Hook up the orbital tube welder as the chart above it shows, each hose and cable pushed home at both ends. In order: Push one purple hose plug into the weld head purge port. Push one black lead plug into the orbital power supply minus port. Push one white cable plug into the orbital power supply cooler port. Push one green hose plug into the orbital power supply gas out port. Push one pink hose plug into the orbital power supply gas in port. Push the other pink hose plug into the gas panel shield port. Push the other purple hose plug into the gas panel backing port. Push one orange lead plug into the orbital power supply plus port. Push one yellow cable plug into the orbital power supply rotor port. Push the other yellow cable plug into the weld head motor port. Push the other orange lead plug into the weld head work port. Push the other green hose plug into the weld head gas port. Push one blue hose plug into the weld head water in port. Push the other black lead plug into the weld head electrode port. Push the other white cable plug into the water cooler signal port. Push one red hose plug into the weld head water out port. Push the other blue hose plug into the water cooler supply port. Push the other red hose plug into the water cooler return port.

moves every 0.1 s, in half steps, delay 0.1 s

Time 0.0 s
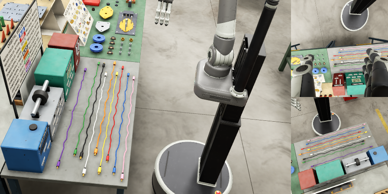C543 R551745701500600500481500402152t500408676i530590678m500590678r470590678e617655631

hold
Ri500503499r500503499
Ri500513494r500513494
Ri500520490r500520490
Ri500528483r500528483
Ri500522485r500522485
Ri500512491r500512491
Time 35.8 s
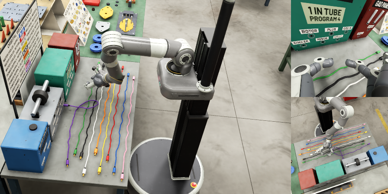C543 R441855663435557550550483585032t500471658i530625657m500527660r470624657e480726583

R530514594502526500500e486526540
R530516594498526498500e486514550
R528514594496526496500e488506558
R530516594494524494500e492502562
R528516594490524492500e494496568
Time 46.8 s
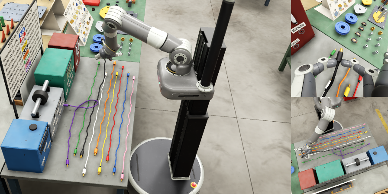C543 R458845723477573565587486547010t500481659i530626656m500514660r470619662e482712624

R504422432518474508500e522446434
R498436420516470508500e522456442
R496450412514468508500
R492470408512466508500
R484490404508464508500
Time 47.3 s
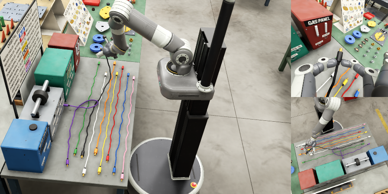C543 R458825703455561565573483566009t500481659i530626656m500514660r470619662e489696609

R476510402504464504500e496508476
R470528404500462500500e488518478
R464544410496464496500e486524490
R460556422492466492500e484526498
R456564434492468488500
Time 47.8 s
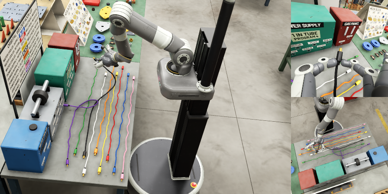C543 R451828677435559548547482586009t500481659i530626656m500514660r470619662e488698603

R450572440492470484500
R446576450490472482500
R444578460490474482500e478544516
R442580470492474482500e476552514
R440578478496478484500
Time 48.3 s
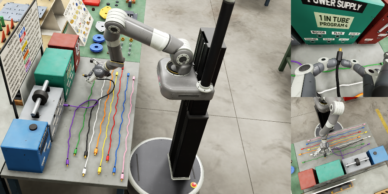C543 R437849661434571524519485597009t500481659i530626656m500514660r470619662e482709604

R440570486498484490500
R446558492498492496500
R462538498
R476518500500500500500
R488506500e496512494
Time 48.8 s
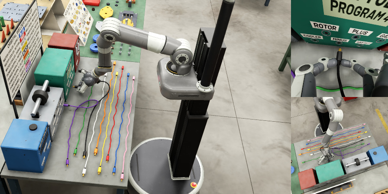C543 R422867657438577514505486599009t500481659i530626656m500514661r470619662e477724609

hold
R500498498500500500500
hold
R500500500
hold
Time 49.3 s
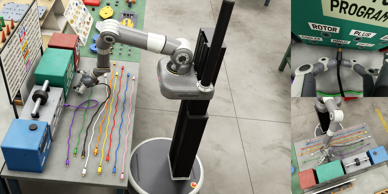C543 R421868657438577514505486599009t500481659i530626656m500514661r470619662e477725608

hold
hold
hold
hold
hold
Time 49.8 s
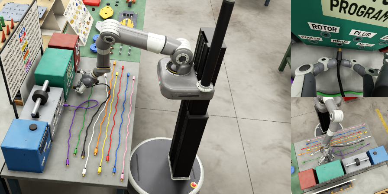C543 R420868657438577514505486599009t500482659i530626656m500514661r470619662e477725608

R498496498500496510500
R494494498500492518500
R494496500500490520500
R492498502500492518500
R490500502
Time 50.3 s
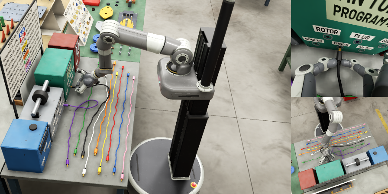C543 R419867657429570511501486599009t500482659i530626656m500514661r470619662e476728611

R490500500
R490500500
R488498500500500502500
R486498500
R486500500e500502496
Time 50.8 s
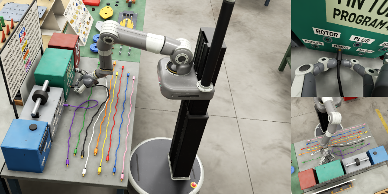C543 R417867657426567509500486599009t500482659i530626656m500514661r470619662e476730613

R490500500e500502494
Re500500496
hold
hold
R494498500t500514491m500479487r500501499
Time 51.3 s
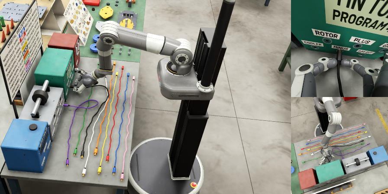C543 R416867657426567509500486599009t500482659i530626656m500514661r470619662e476730612

R496498500500500500500t500505497m500492496r500501500
R498500500500502498500t500499500m500501500
R502502500500504494500t500498500m500502500r500499501
R508502498500508490500t500496500m500504500r500499501
R512504498500510488500t500495500m500504500
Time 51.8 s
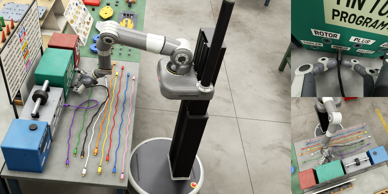C543 R416867657428569511502486599011t500481659i530626656m500515661r470619662e476729611

R512504498500510488500t500497500m500504500r500502498
R510502500500508490500t500500499i500499501m500502499r500504496
R506500500500504494500r500505496
Rm500500499
Rt500501500
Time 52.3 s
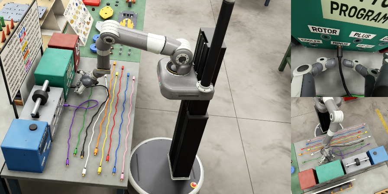C543 R419868657435574515507486599018t500478658i530625656m500519660r470619662e476726608

Rr500505496
hold
hold
Rt500505500m500495500
hold
